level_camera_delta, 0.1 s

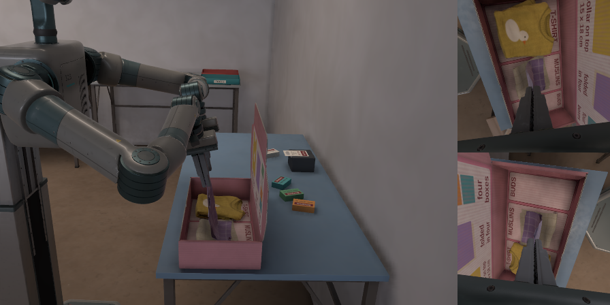R -58 530 1169, 22 96 17, -97 23 -1, 2. L -59 530 1291, 22 96 -17, 98 -22 1, 2. Base. Camera 752, 1 34 94, 100 -3 0

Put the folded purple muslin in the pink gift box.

R481519500500500502498 L480519500500500502498 B500500500
